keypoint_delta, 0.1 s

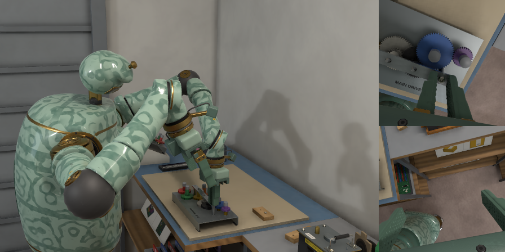R 29 364 1001, 39 91 14, 35 0 -94, 110. L 81 586 1346, 0 100 0, 48 0 -88, 15. Base. Camera 680, 0 24 97, 100 0 0

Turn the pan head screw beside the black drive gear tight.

R500500500 L500500501489501511511501488 B500500500
